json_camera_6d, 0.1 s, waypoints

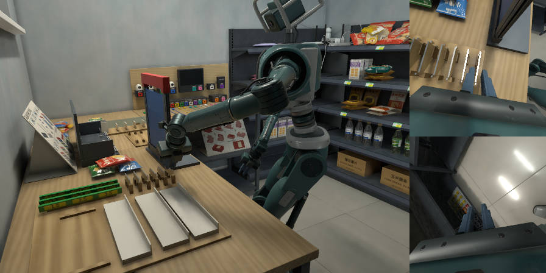R 226 215 1769, -44 74 50, 88 47 8, 17. L -126 103 1076, -21 65 73, 90 -16 40, 16. Base. Camera 1274, -4 -96 -28
{"right": {"position": [0.226, 0.215, 1.769], "rotation": [0.173, -0.479, 0.861, 0.880, 0.467, 0.084], "gripper": 0.017}, "left": {"position": [-0.126, 0.103, 1.076], "rotation": [-0.378, -0.741, 0.555, 0.901, -0.158, 0.404], "gripper": 0.016}, "base": [0.000, 0.000, 0.000]}

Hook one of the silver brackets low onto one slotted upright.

{"right": {"position": [0.226, 0.215, 1.769], "rotation": [0.167, -0.476, 0.863, 0.880, 0.467, 0.087], "gripper": 0.017}, "left": {"position": [-0.126, 0.116, 1.084], "rotation": [-0.379, -0.743, 0.551, 0.902, -0.164, 0.399], "gripper": 0.016}, "base": [0.000, -0.001, 0.001]}
